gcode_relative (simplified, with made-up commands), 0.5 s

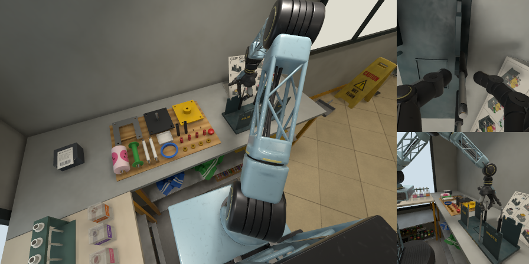R 726 -381 153, 3 -1 -100, 100 8 3, 34, tips 0 -30 176, 30 120 162, 0 27 178, -30 123 158. Base. Head -19 53. Camera 10 179 888, 57 -20 -80, -33 -94 0

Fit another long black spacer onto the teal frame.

G91 G1 X-1.4 Y7.8 Z40.6 A0.0 B0.0 C0.0 S33.7
M100 (index) 0.0 -1.7 1.4
